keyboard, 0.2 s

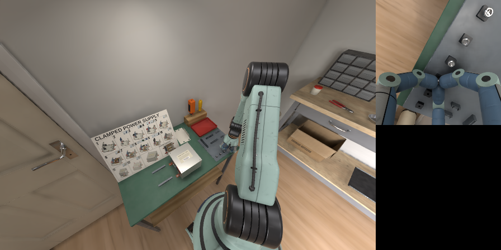R 277 757 478, 0 100 -1, -57 0 82, 4, tips 0 -10 132, 9 5 132, -8 5 132. Base. Camera 769, 0 73 68, 100 0 0

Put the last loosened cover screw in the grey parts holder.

> z5 thumb 0 -5 1 index 6 3 2 middle -5 2 1
